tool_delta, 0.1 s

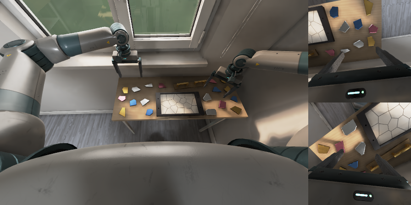R 420 588 405, 0 100 0, -79 0 62, 128. L -156 522 483, 0 100 0, -100 0 -2, 128. Base. Camera 700, 0 88 47, 100 0 0

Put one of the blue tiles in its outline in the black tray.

R500500506500500500460 L506500507500500494460 B500500500
